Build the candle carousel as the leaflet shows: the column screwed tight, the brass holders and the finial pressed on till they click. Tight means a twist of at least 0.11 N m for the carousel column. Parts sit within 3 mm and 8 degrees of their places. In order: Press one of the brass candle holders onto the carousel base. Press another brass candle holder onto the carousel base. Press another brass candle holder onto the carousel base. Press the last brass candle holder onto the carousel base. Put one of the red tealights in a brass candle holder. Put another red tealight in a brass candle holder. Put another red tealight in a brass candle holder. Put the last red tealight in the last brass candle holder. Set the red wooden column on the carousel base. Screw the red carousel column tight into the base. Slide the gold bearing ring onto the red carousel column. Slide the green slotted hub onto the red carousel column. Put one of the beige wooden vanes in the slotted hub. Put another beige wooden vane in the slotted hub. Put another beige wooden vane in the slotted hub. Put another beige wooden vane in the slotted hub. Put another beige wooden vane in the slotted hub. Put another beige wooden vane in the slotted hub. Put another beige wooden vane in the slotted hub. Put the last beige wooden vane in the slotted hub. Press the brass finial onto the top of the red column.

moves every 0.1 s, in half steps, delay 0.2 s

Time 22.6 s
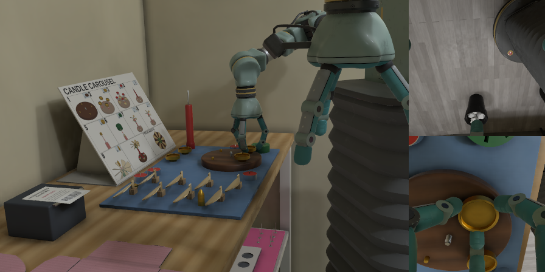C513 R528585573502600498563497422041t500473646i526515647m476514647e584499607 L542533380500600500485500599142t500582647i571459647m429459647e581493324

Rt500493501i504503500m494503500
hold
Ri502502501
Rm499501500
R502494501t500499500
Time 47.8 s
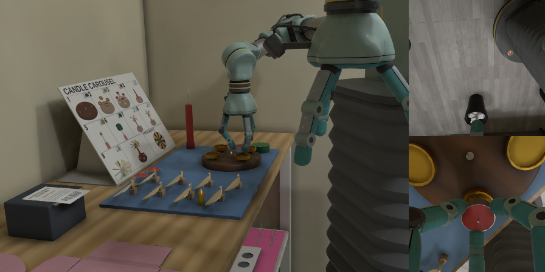C513 R521579553500600500598500481032t500478646i521513646m477513646e568502603 L542533380500600500485500599142t500582647i571459647m429459647e581493324

Rt500507497i490494496m511495495
hold
hold
Rt500505498i492496497m508497497
Rt500502499i497499499m503499499
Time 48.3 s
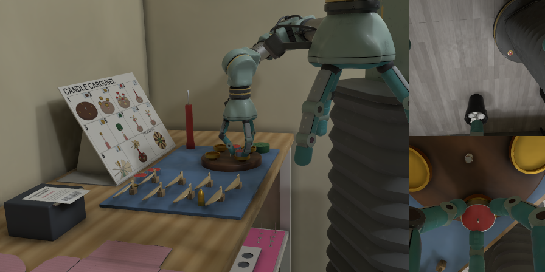C513 R521582553500600500598500481032t500478646i521513646m477513646e567503602 L542533380500600500485500599142t500582647i571459647m429459647e581493324

Rt500499500i501500500m499500500
Rt500498500i502501500m498501500
Rt500497500i503502500m497502500
Rt500496500i503502500m496502500
Rt500492500i505503500m495503501
R503498499i504502500
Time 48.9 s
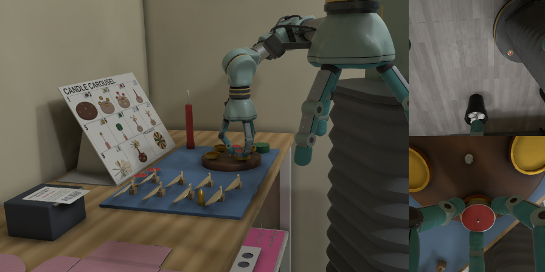C513 R521582553500600500598500481037t500476646i523514646m475514646e567503602 L542533380500600500485500599142t500582647i571459647m429459647e581493324

Ri503501500m499501501
hold
R503494499
R501480498
R500462504
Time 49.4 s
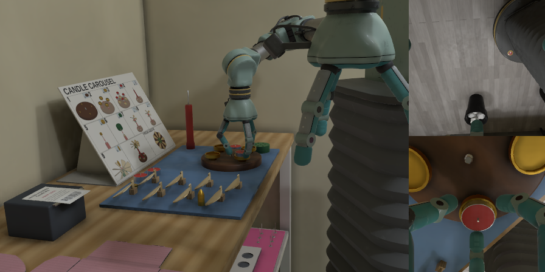C513 R521582553500600500598500481049t500468646i528516646m471516647e567503602 L542533380500600500485500599142t500582647i571459647m429459647e581493324

R501448532500496500500
R501448566500494500500
R502466605500490500500
R501488630500486500500
R499508647500484500500
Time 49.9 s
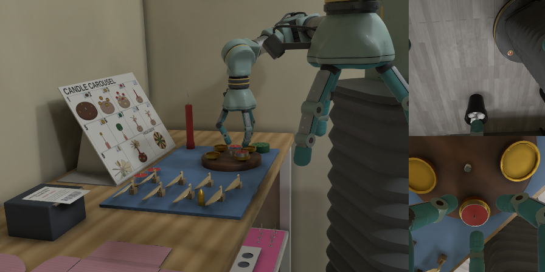C513 R521574559500600500599500483049t500468646i528516646m471516647e571501604 L542533380500600500485500599142t500582647i571459647m429459647e581493324

R498516649500484500500
R499520642500484500500
R500522628500486500500
R500524598502488501500
R500524568
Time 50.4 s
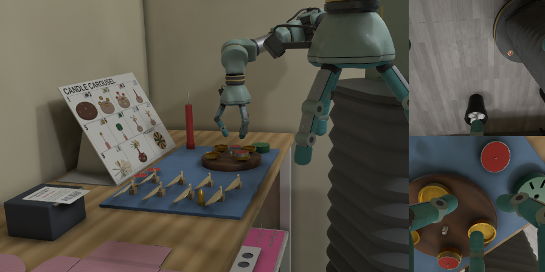C513 R520577588500600500600500494049t500468646i528516646m471516647e584497607 L542533380500600500485500599142t500582647i571459647m429459647e581493324

R501518537502496501500
hold
hold
hold
hold
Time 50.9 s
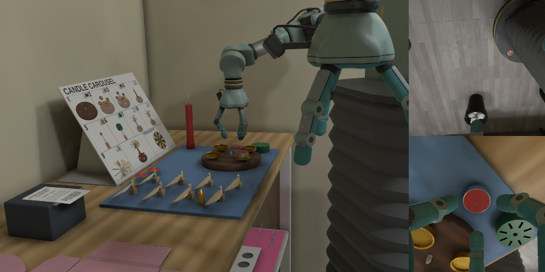C513 R520581600500600500600500498049t500468646i528516646m471516647e586497607 L542533380500600500485500599142t500582647i571459647m429459647e581493324

hold
hold
R503496497
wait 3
R503508497
R503520497
R503536497
R501540498
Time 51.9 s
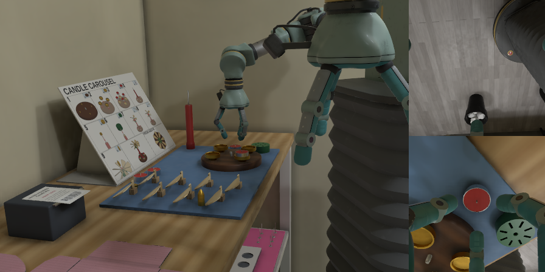C513 R520582600500600500600500498049t500468646i528516646m471516647e586497607 L542533380500600500485500599142t500582647i571459647m429459647e581493324

R501538498
R502528501
hold
R503504499
hold
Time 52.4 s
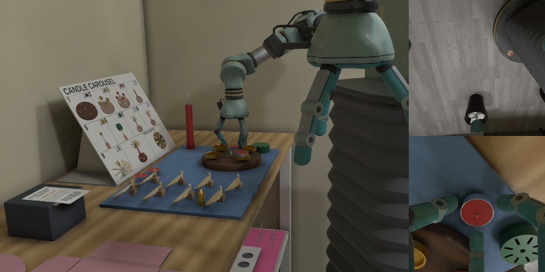C513 R520589600500600500600500498049t500468646i528516646m471516647e583499607 L542533380500600500485500599142t500582647i571459647m429459647e581493324

hold
Rt500504500i496498500m504498500
hold
Rt500504500i496498500m505498500
Rt500504500i496497500m504497500
Rt500504500i496497500m504497500
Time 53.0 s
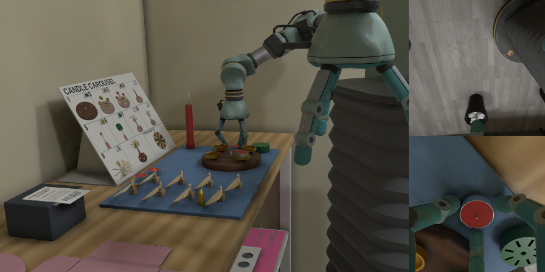C513 R520590600500600500600500498042t500471646i525515646m474515647e583499607 L542533380500600500485500599142t500582647i571459647m429459647e581493324

Rt500504500m504497500
Rt500502500i496498500m505498500
Ri497498499m503498499
Rt500505498i493496497m507496497
Rt500509497i489494495m511494495
R503488499i489494495m511494495
R503472499t500508497
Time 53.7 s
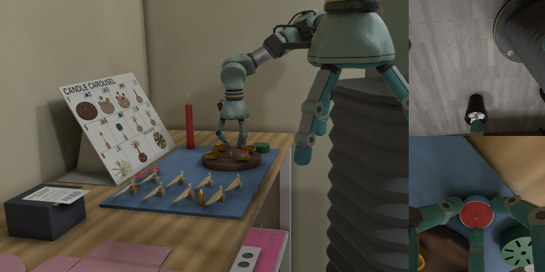C513 R520590599500600500600500498034t500474647i522512647m478512647e583499607 L542533380500600500485500599142t500582647i571459647m429459647e581493324

R505450487
R512432468
R520422441
R531422411
R534432395
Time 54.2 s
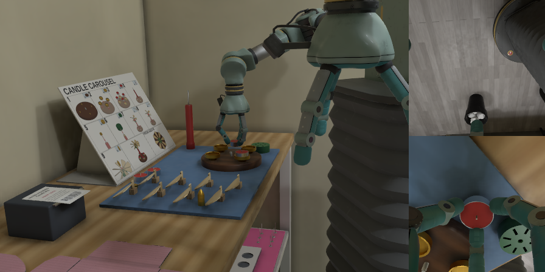C513 R520584598500600500600500498033t500475646i521512646m479512647e585497607 L542533380500600500485500599142t500582647i571459647m429459647e581493324

R536442392
R530460407
R524480428
R517496453
R509502476
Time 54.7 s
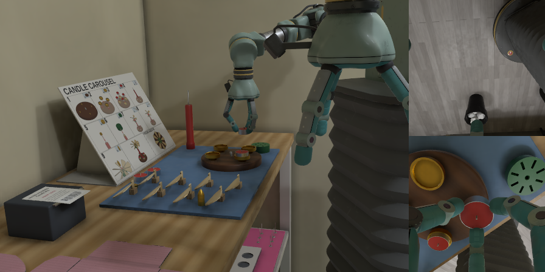C513 R526571579500600501600500498033t500475646i521512646m479512647e589495607 L542533380500600500485500599142t500582647i571459647m429459647e581493324

hold
hold
R503498499
hold
R503500499
R503516499
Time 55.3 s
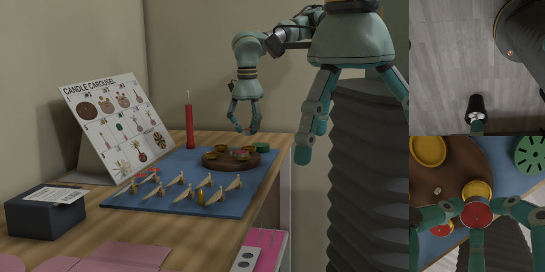C513 R528571573500600500600500498033t500475646i521512646m479512647e588495607 L542533380500600500485500599142t500582647i571459647m429459647e581493324

R502534501
R502548501
R502548501
R502540501
R503528499
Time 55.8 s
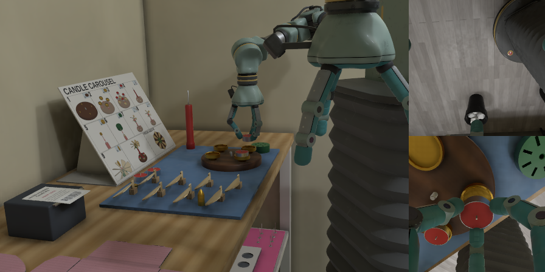C513 R528576573500600500600500498033t500475646i521512646m479512647e586496607 L542533380500600500485500599142t500582647i571459647m429459647e581493324

R503516499
hold
hold
hold
Rt500506498i492496497m508495497
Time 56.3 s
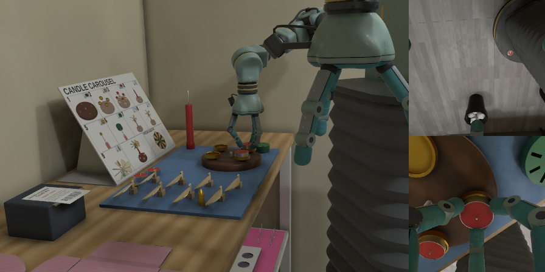C513 R528582573500600500600500498033t500475646i521512646m479512647e585497607 L542533380500600500485500599142t500582647i571459647m429459647e581493324

Rt500502499i497498499m503498499
Rt500499500i501500500m499500500
Rt500498500i502501500m498501500
Rt500497500i503502500m497502500
Rt500496500i504502500m497502500
Rt500495500i505503500m495503500
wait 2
Rt500499500
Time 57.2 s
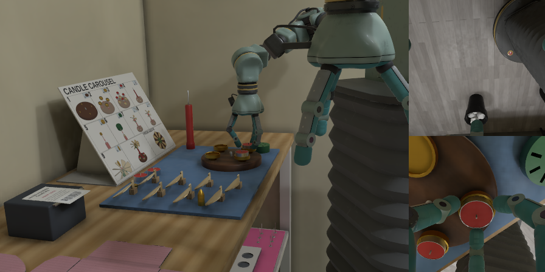C513 R528582573500600500600500498043t500470647i526514647m475514647e585497607 L542533380500600500485500599142t500582647i571459647m429459647e581493324

R503494499
R503478499
R497460497
R469446484
R438446471
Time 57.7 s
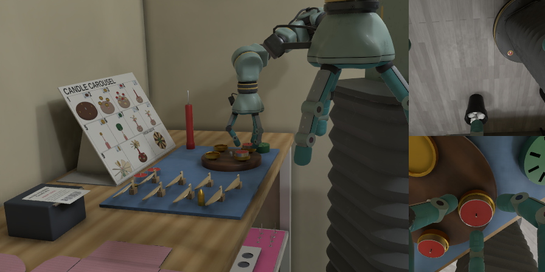C513 R528580573500600500600500498048t500468647i528516647m472516647e585497607 L542533380500600500485500599142t500582647i571459647m429459647e581493324

R399462456
R374484447e369534467
R362502441e356536451
R359508437e354530440
R361510438e363526432
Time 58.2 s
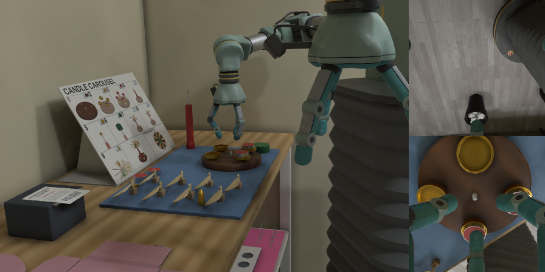C513 R512573566500600500600500498049t500468647i528516647m472516647e573500604 L542533380500600500485500599142t500582647i571459647m429459647e581493324

R361510438
R361510438
R363512439
R368514443
R379518447
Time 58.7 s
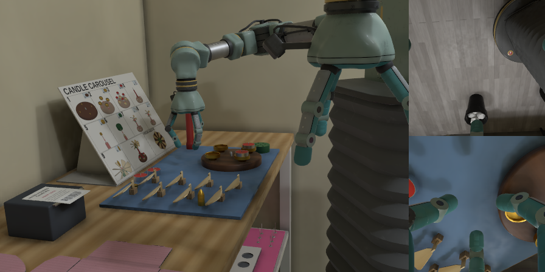C513 R482576553501600500600499498049t500468647i528516647m472516647e545506590 L542533380500600500485500599142t500582647i571459647m429459647e581493324

R406520459
R436522472
R467516486
hold
hold
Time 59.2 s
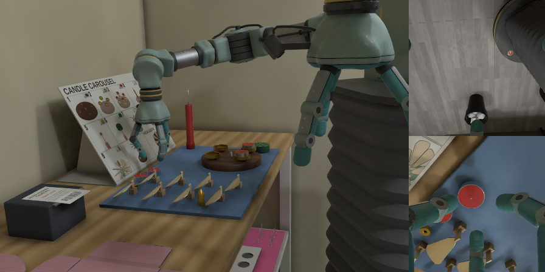C513 R461580544501600500600499498049t500468647i528516647m472516647e526509571 L542533379500600500485500599142t500582647i571459647m429459647e581493324

R502498501
hold
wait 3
R501498503
hold
hold
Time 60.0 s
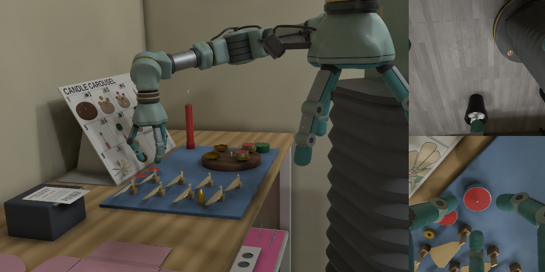C513 R460581543500600500600500498049t500468647i528516647m472516647e525510569 L542533380500600500485500599142t500582647i571459647m429459647e581493324

hold
R504508500
R504520501
R504536501
R502542501
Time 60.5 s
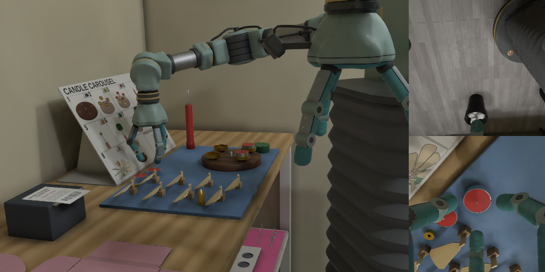C513 R459582544500600500600500498049t500468647i528516647m472516647e525510569 L542533380500600500485500599142t500582647i571459647m429459647e581493324

R503538499
R503528499
hold
hold
hold
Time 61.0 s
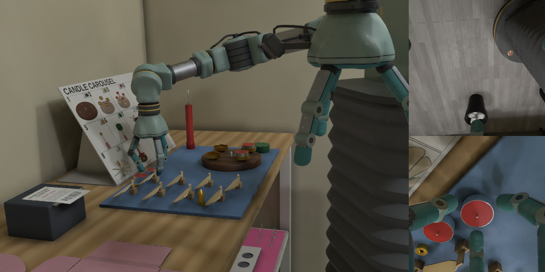C513 R459590544500600500600500498049t500468647i528516647m472516647e524515568 L542533380500600500485500599142t500582647i571459647m429459647e581493324

R504498501
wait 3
Rt500504500i496498500m505498500
Rt500505500m505497500
Rt500505500i496498500m505497500
Rt500505500i496498500m505497500
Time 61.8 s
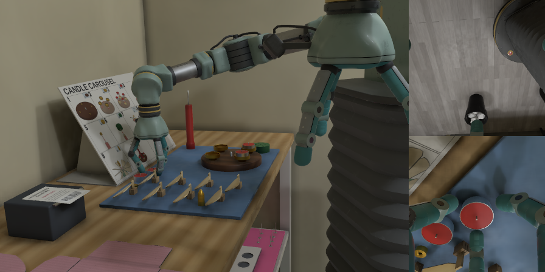C513 R460590544500600500600500498045t500470647i527515647m473515647e525515568 L542533380500600500485500599142t500582647i571459647m429459647e581493324

Rt500505500i496498500m505497500
Rt500505500i496498500m505497500
Rt500501500i499499500m502499499
Rt500504498i495497498m506497497
Rt500507497i490495496m510494495
Rt500509496i488494494m512493494
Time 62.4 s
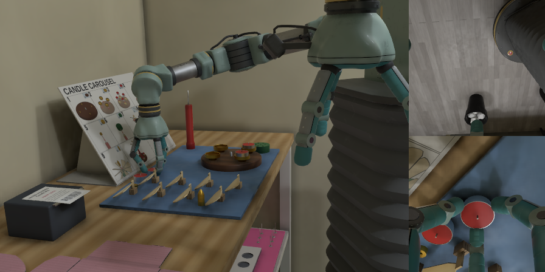C513 R460590544500600500600500498035t500475647i523513647m478512648e525515568 L542533380500600500485500599142t500582647i571459647m429459647e581493324

R503494499
R503480499i489494495
R508460503
R528442521
R555432542t500507498i491495497m510495496
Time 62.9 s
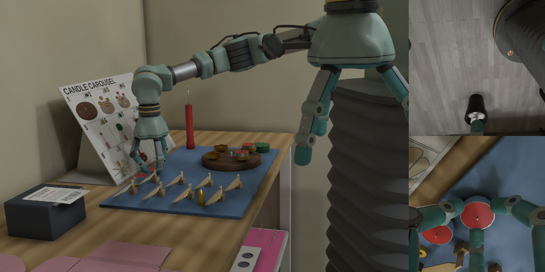C513 R460590544500600500600500498032t500476646i522512646m479512646e525515568 L542533380500600500485500599142t500582647i571459647m429459647e581493324

R587438564t500505498i493496498m508496497
R606448577t500506498i492496497
R619458587t500507497i490495496m509494496
R621464587t500508497i489495496m510494496
R621464587i488495495m511493495
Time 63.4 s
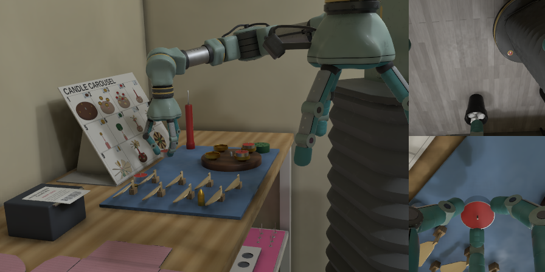C513 R471578552500600500600500498033t500476646i522512646m480512646e535508582 L542533380500600500485500599142t500582647i571459647m429459647e581493324

R620468585
R615470581
R606478576i489494496
R585490559
R563500543
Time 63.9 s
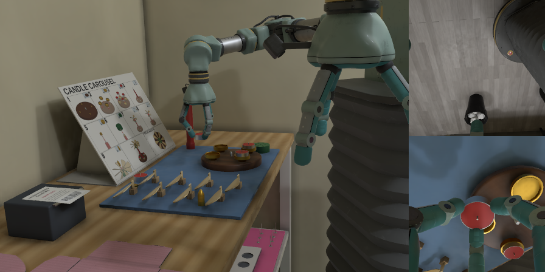C513 R495571571499600500600501498032t500476646i522513646m479511646e559502599 L542533380500600500485500599142t500582647i571459647m429459647e581493324

R534504523
R516502510
hold
R503498499
hold
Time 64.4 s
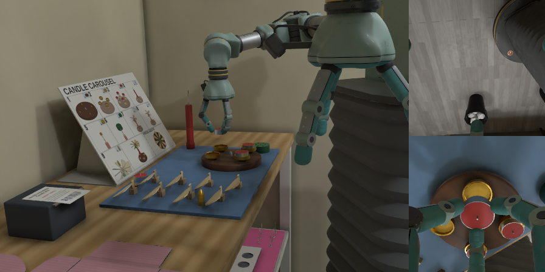C513 R507571580500600500600500498032t500476646i522512646m479511646e572500604 L542533380500600500485500599142t500582647i571459647m429459647e581493324

hold
hold
R503516499
R503534499
R503548499
R503548499
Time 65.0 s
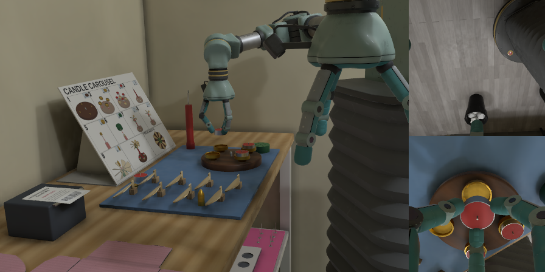C513 R507572580500600500600500498032t500476646i522512646m479511646e572500604 L542533380500600500485500599142t500582647i571459647m429459647e581493324

R503540499
R503528499
R502516501
hold
hold
